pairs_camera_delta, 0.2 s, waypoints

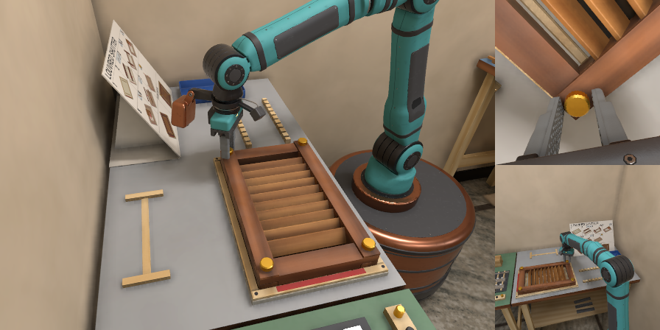R -50 -40 920, -1 78 63, -28 60 -75, 32. Camera 607, 2 -78 -62

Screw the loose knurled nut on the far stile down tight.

position x=+0 y=-1 z=+0 rotation rx=+0.1 ry=-23.7 rz=-18.4
